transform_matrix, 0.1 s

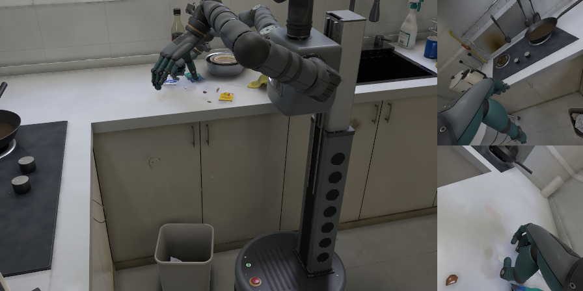R 308 -590 821, 3 0 -100, 100 -3 3, 19, tips 17 23 107, 17 71 108, 6 44 74, -10 40 66, -22 39 60. L 424 24 1077, 0 0 -100, -98 -20 0, 96, tips 15 12 123, 21 -106 124, 4 -106 125, -13 -107 122, -28 -104 102. Camera 581 1181 1543, -20 -84 -51, -97 24 0
right matrix: 0.025 0.999 0.031 0.308 1.000 -0.025 -0.003 -0.590 -0.002 0.031 -1.000 0.821; gripper: 0.019; thumb: 0.017 0.023 0.107; index: 0.017 0.071 0.108; middle: 0.006 0.044 0.074; ring: -0.010 0.040 0.066; little: -0.022 0.039 0.060
left matrix: 0.204 -0.979 0.001 0.424 -0.979 -0.204 -0.002 0.024 0.002 0.000 -1.000 1.077; gripper: 0.096; thumb: 0.015 0.012 0.123; index: 0.021 -0.106 0.124; middle: 0.004 -0.106 0.125; ring: -0.013 -0.107 0.122; little: -0.028 -0.104 0.102

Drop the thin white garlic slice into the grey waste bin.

right matrix: 0.034 0.999 0.037 0.304 0.999 -0.034 -0.008 -0.593 -0.006 0.038 -0.999 0.811; index: 0.017 0.070 0.108; middle: 0.006 0.044 0.075; ring: -0.010 0.040 0.065; little: -0.021 0.039 0.060
